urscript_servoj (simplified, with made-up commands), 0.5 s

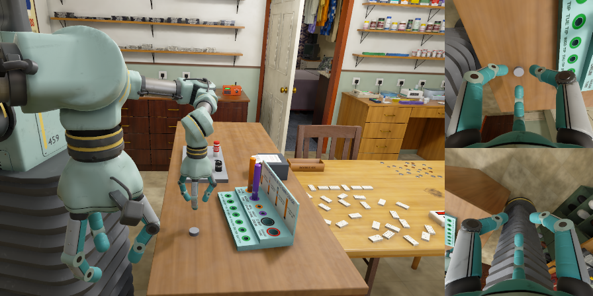R joints 135 61 -123 120 -102 104 1, 391 -323 302, 1 0 -100, -95 -32 -1, 43, tips 0 -29 147, 26 15 147, -25 15 146. L joints 80 41 -95 125 -135 102 91, 388 161 95, 0 0 -100, 79 62 0, 43, tips 0 29 147, 25 -15 146, -26 -14 147. Torso joints 476. Base. Camera 579 -617 592, -14 92 -37, 98 17 4
right: servoj([2.3500, 1.0710, -2.1547, 2.1022, -1.7820, 1.8082, 0.0196])
right: rq_move(178)
right: set_thumb([0.000, -0.029, 0.147])
right: set_index([0.026, 0.015, 0.147])
right: set_middle([-0.025, 0.015, 0.146])
left: servoj([1.3898, 0.7174, -1.6628, 2.1789, -2.3588, 1.7823, 1.5885])
left: rq_move(179)
left: set_thumb([0.000, 0.029, 0.147])
left: set_index([0.025, -0.015, 0.146])
left: set_middle([-0.026, -0.014, 0.147])
set_torso([0.476])
set_base([0.000, 0.000, 0.0000])

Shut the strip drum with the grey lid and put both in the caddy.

right: servoj([2.3505, 1.0719, -2.1544, 2.1035, -1.7817, 1.8082, 0.0203])
left: servoj([1.2671, 0.5869, -1.7024, 2.0616, -2.4667, 1.7167, 1.6459])
left: set_thumb([0.000, 0.029, 0.146])
set_base([0.000, 0.000, -0.0002])
